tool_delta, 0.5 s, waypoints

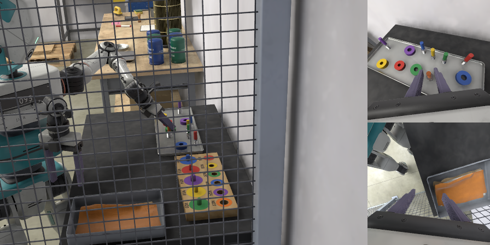R -413 768 1348, 0 100 0, 94 0 -33, 90. L -101 846 1929, 51 79 35, 56 0 -83, 35. Base. Camera 1756, -2 40 92, 100 5 0

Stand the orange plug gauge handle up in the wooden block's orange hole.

L495500506499500500500
